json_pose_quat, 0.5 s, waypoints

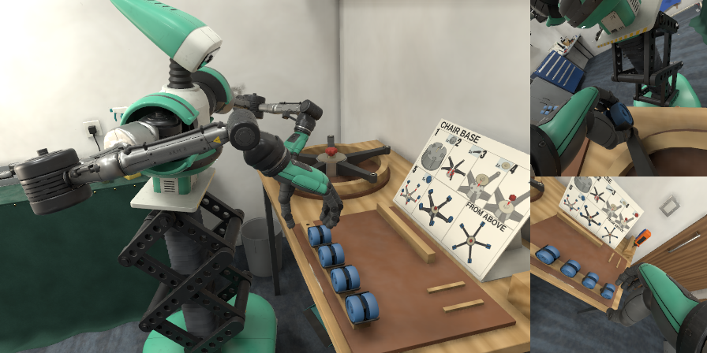R 387 -427 263, -2 0 -100, 96 26 -2, 49, tips 15 15 124, 21 79 125, 4 79 125, -13 80 122, -28 81 109. L 322 150 105, -4 -3 -100, 65 76 -5, 43, tips 15 -19 124, 21 -77 125, 4 -77 124, -12 -78 122, -28 -86 110. Base. Camera 395 -1041 637, -12 90 -41, 99 9 -9
{"right": {"position": [0.387, -0.427, 0.263], "rotation": [0.006, -0.607, -0.794, 0.005], "gripper": 0.049, "thumb": [0.015, 0.015, 0.124], "index": [0.021, 0.079, 0.125], "middle": [0.004, 0.079, 0.125], "ring": [-0.013, 0.080, 0.122], "little": [-0.028, 0.081, 0.109]}, "left": {"position": [0.322, 0.150, 0.105], "rotation": [0.014, -0.346, -0.938, 0.024], "gripper": 0.043, "thumb": [0.015, -0.019, 0.124], "index": [0.021, -0.077, 0.125], "middle": [0.004, -0.077, 0.124], "ring": [-0.012, -0.078, 0.122], "little": [-0.028, -0.086, 0.110]}, "base": [0.000, 0.000, 0.000]}

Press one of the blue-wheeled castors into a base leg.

{"right": {"position": [0.386, -0.427, 0.263], "rotation": [0.006, -0.608, -0.794, 0.004], "gripper": 0.050}, "left": {"position": [0.318, 0.155, 0.114], "rotation": [0.013, -0.361, -0.932, 0.020], "gripper": 0.028, "thumb": [0.019, -0.061, 0.108], "index": [0.020, -0.052, 0.119], "middle": [0.004, -0.065, 0.122], "ring": [-0.012, -0.072, 0.121], "little": [-0.028, -0.087, 0.110]}}
